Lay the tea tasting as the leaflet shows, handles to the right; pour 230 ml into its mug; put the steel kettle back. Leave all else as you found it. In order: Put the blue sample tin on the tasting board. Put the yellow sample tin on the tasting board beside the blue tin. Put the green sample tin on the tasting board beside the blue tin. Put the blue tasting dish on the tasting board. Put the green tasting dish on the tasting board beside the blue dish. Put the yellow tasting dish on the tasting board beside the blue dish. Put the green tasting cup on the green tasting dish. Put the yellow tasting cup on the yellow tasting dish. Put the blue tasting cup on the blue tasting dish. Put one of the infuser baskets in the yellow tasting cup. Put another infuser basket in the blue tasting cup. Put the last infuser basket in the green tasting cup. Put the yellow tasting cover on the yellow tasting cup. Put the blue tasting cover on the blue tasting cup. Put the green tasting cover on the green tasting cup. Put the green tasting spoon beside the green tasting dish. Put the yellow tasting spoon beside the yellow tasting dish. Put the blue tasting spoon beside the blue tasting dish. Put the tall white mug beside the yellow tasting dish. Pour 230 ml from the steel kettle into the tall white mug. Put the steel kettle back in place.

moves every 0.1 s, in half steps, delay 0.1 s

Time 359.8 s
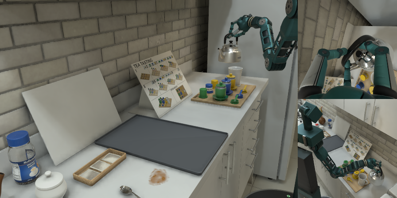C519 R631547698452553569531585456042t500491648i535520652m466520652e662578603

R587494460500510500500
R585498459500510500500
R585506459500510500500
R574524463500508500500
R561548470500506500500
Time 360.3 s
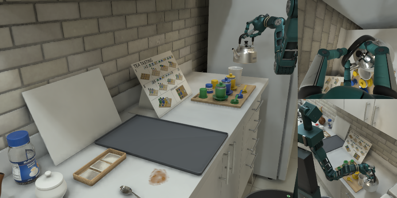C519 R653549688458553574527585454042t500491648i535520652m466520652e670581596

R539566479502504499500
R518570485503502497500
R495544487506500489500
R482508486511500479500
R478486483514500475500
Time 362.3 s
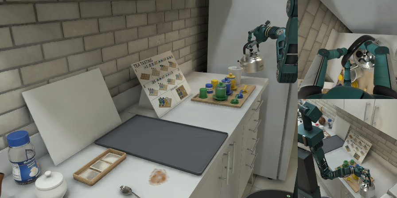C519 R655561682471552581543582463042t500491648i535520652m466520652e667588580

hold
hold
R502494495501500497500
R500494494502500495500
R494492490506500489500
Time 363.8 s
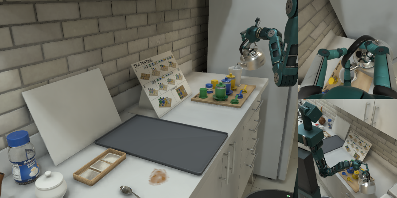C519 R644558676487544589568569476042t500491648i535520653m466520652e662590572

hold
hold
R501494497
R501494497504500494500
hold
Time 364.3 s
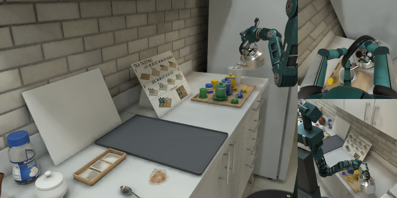C519 R643558675488543590569569477042t500491648i535520653m466520652e661590571

hold
hold
R500494496
hold
hold
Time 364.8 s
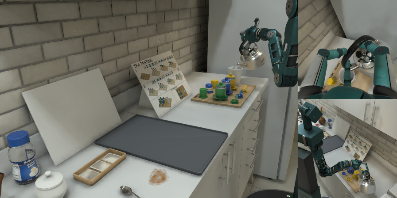C519 R643558675488542590569568477042t500491648i535520653m466520652e661591571

hold
hold
hold
R500494496502500495500
hold
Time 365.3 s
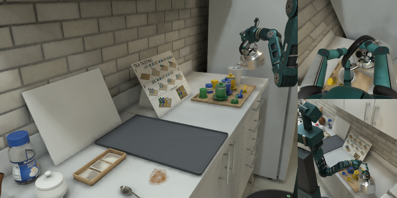C519 R643558675488542590569568477042t500491648i535520653m466520652e661590571

hold
hold
hold
hold
hold
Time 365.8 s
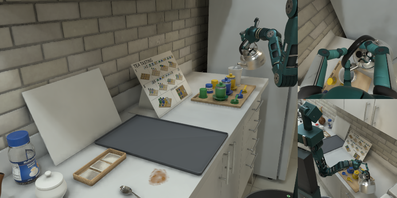C519 R643558675488543590569568477042t500491648i535520653m466520652e661590571

hold
hold
hold
hold
hold
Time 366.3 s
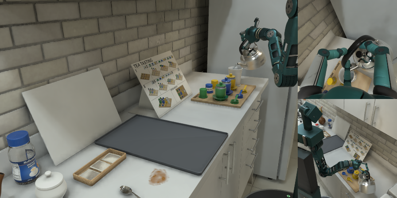C519 R643558675488543590569568477042t500491648i535520653m466520652e661590571

hold
hold
hold
hold
hold
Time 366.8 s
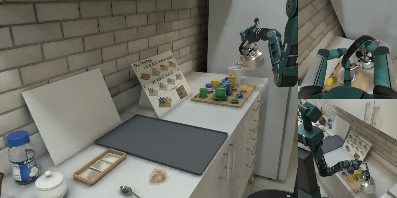C519 R643558675488542590569568477042t500491648i535520653m466520652e661590571

hold
hold
hold
hold
hold
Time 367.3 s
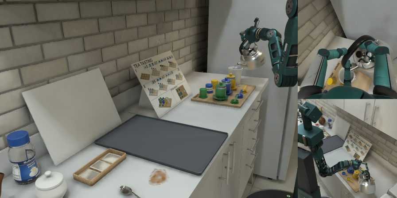C519 R643558675488542590570568477042t500491648i535520653m466520652e661590571

hold
hold
hold
hold
hold
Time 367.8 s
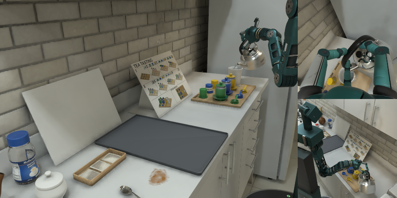C519 R643558675488542590570568477042t500491648i535520653m466520652e661590571

hold
hold
hold
hold
hold
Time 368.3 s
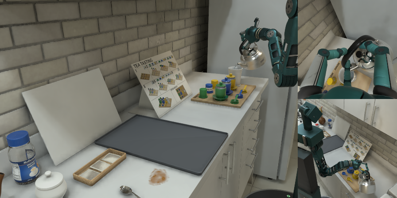C519 R643558675488542590570568477042t500491648i535520653m466520652e661590571

hold
hold
hold
hold
hold
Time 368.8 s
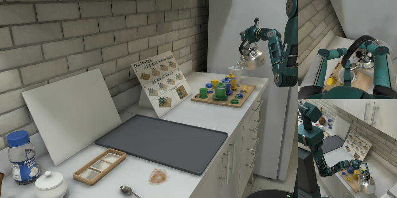C519 R643558675488542590570568477042t500491648i535520653m466520652e661590571

hold
hold
hold
hold
hold
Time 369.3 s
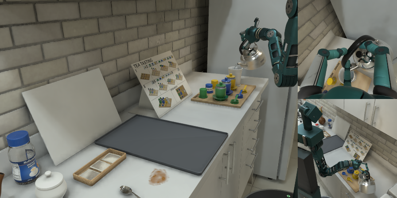C519 R643558675488542590570568477042t500491648i535520653m466520652e661590571

hold
hold
hold
hold
hold
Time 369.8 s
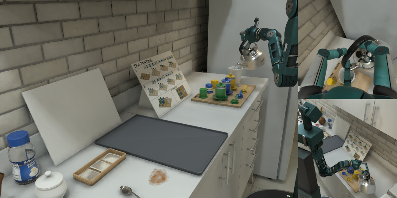C519 R643558675488542590570568477042t500491648i535520653m466520652e661590571

hold
R502496499501500497500
R504496500500500500500
R512496504498498505500
R517496506495498508500
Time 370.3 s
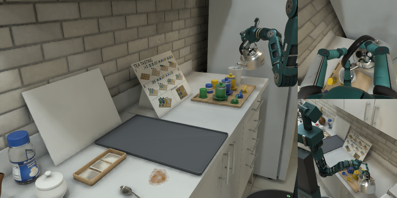C519 R644558676487543589568569476042t500491648i535520653m466520652e661590571

R523500508492500514500
R526502511491502516500
R528502513490500519500
R528502513488500520500
R528504511488500520500
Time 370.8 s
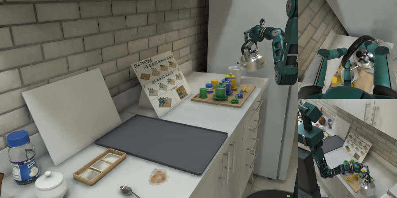C519 R650559679479548585556577470042t500491648i535520653m466520652e664590575

R528504511488502520500
R525502510490502519500
R520502507491500516500
R515502505494500513500
R511498502495500508500
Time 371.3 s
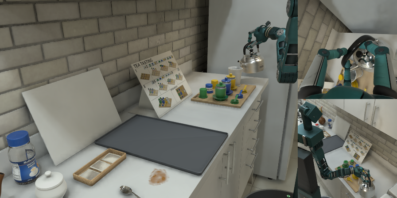C519 R655561682470552580541583462042t500491648i535520653m466520652e667588579

hold
R503494497500500500500
hold
R500496496
R500496496500500500500
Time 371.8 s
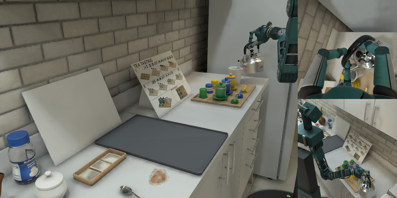C519 R656562683468552579539583460042t500491648i535520653m466520652e668588580

hold
hold
hold
R501494497500500500500
R504496499500500504500
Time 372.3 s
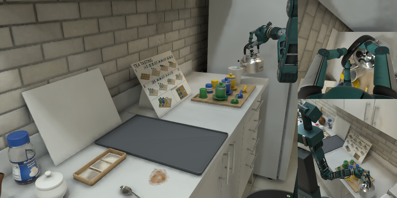C519 R656562682468552579538583460042t500491648i535520653m466520652e668588580

R509500501497500510500
R514502503492500514500
R517496506489500517500
R516478507491500516500
R509458507494500513500
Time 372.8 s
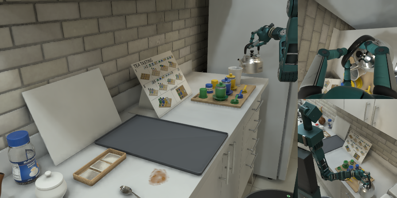C519 R659562684462553576529585455042t500491648i535520652m466520652e669587582

R490434508497498508500
R469422514
R445434524500494500500
R426458531500492500500
R415478535500490500500
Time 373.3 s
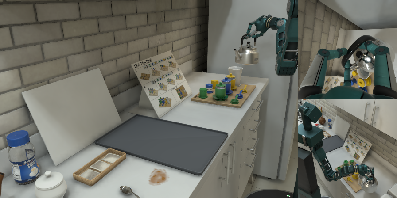C519 R652548689457553573526585454042t500491648i535520652m465520652e671582594

R412488534501490502500
R412494534501490502500
R413496530501490502500
R412500528502490499500
R414504527502490499500
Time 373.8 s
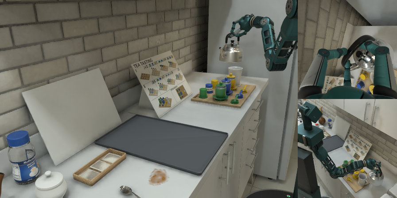C519 R629547699450553569530585456042t500491648i535520652m466520652e663578603

R411510526502490499500
R412512523501490502500
R414518521501490502500
R415520518501490502500
R414524516500490500500
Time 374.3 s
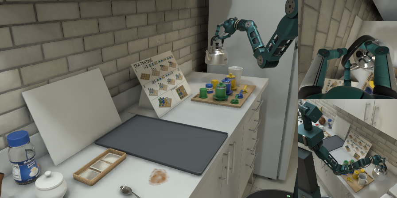C519 R608551705445553565533585459042t500491648i535520652m466520652e653574607

R415526514500488500500
R416530511502488499500
R418534510503490501500
R419538508501490502500
R420540505500490500500
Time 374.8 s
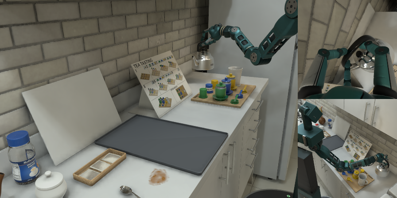C519 R583562710439553559538585463042t500491648i535520652m466520652e644570611

R422542502500490500500
R423544502500490500500
R429546500501490502500
R435544499501490502500
R448538499500492500500
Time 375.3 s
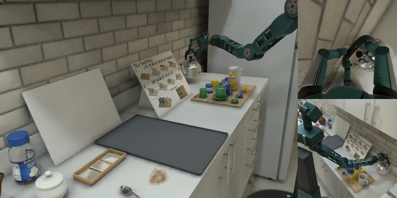C519 R562574712434552553540585467042t500491648i535520652m466520652e636564614

R463530497500494500500
R481522496
R494518496
R501514497
R501512497
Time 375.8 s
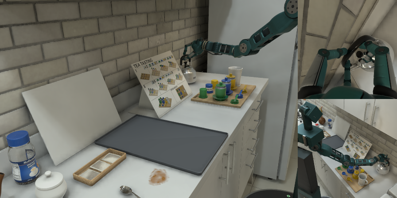C519 R555583712432553551542585468042t500491648i535520652m466520652e631558618

R501504497
hold
hold
hold
R504494499
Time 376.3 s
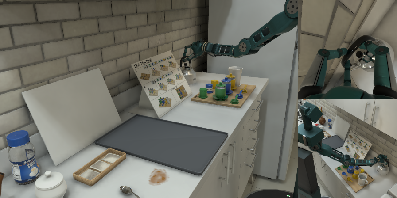C519 R555585712432553551542585468042t500491648i535520652m466520652e631557618

R504496499
R502500499
R501502497
R501504497
R503506497
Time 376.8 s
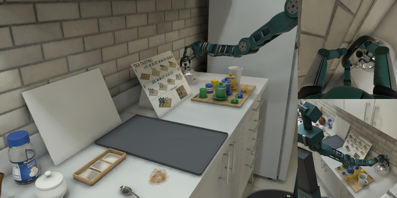C519 R555585712432552551542585468042t500491648i535520652m465520652e630556619

R502494499
R502494499
hold
hold
hold
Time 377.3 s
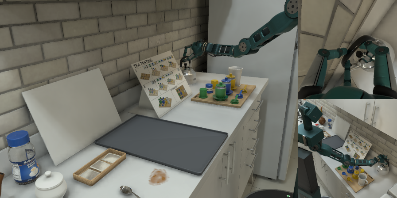C519 R555585712432553551542585468042t500491648i535520652m465520652e630557618

hold
hold
Rt500496498
Rt500487499
Rt500490496
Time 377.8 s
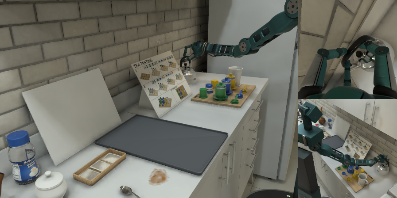C519 R555585712432553551542585468044t500489647i534520652m465520652e630557618

Rt500487498
Rt500479503
hold
Rt500489504
hold
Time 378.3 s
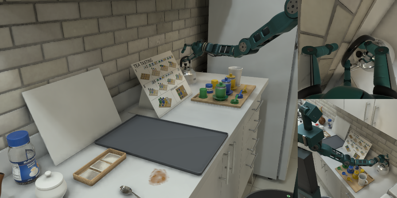C519 R555585712432553551542585468061t500463648i534520652m466520652e630557618

hold
hold
hold
hold
hold
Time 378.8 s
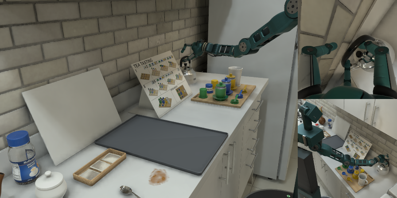C519 R555585712432553551542585468062t500462649i534520652m466520652e630557618

R503502497m501499500
R505506496i500500499m500500499
R510506492t500499500i501501500m499501500
R515506490t500498500i502501500m498501500
R522500485t500497500i503502500m497502500
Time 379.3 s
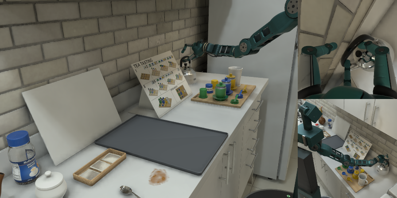C519 R556586711432552551541585468062t500461649i534520652m465520652e631557618

R529492480t500493501i507504500m494504500
R537480473500500500500t500487502i511506500m489506500
R542468469t500482502i514508500m486508500
R545450466t500480502i516509500m485509500
R547432467t500484501i514508500m486508500
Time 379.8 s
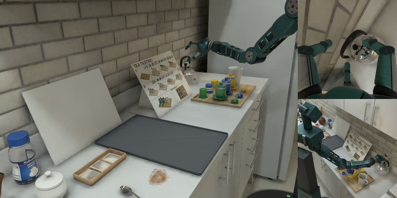C519 R565581705432552551542585468094t500444652i547527652m452527652e637568610

R547424467
R545426467
R537440473i502501500
R527456481
R513476489
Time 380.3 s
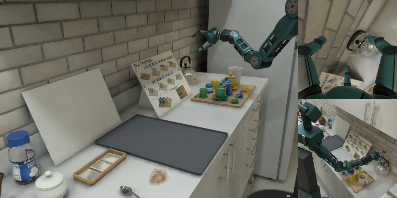C519 R576564697432552551542585468119t500432652i559534652m441534653e643574605

hold
R500500500
hold
hold
hold
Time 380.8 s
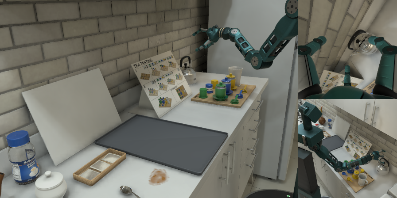C519 R577562696432552551542585468120t500432652i559534652m441534653e643575605

R500500500
R498502501
hold
hold
hold
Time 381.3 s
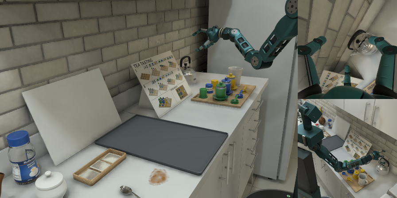C519 R576562696432552551542585468120t500432652i559534652m441534653e643575605

hold
hold
hold
hold
hold
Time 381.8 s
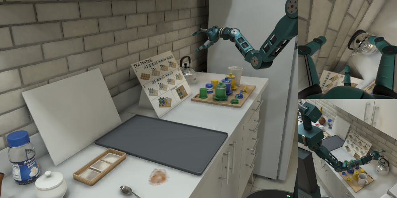C519 R576562696432552551542585468120t500432652i559534652m441534653e643575605

hold
hold
hold
hold
hold
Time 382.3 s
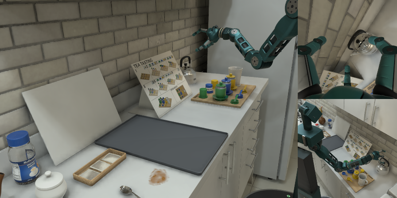C519 R576562696432552551542585468120t500432652i559534652m441534653e643575605

hold
hold
hold
hold
hold
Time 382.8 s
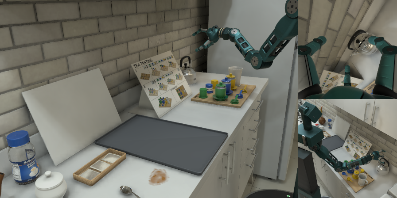C519 R576562696432552551542585468120t500432652i559534652m441534653e643575605

done
